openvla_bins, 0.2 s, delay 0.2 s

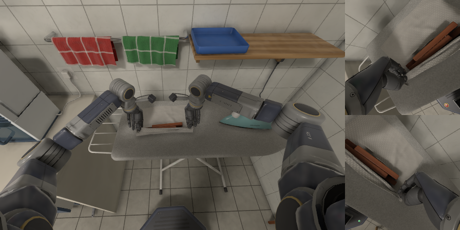R 87 52 682, 7 94 35, -12 -34 93, 0, tips 14 46 121, 21 51 125, 4 52 125, -12 47 122, -28 49 110. L -165 66 671, 0 94 34, 0 34 -94, 0, tips 19 -46 121, 23 -58 126, 4 -49 122, -13 -48 122, -28 -50 109. Base. Camera 1494, 0 -64 -77

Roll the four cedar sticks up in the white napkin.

128 128 128 128 128 128 0 128 128 128 128 128 128 128 128 128 128 128 128 128 128 128 128 128 128 128 128 128 0 128 128 128 128 128 128 128 128 128 128 129 128 128 129 128 128 128 128
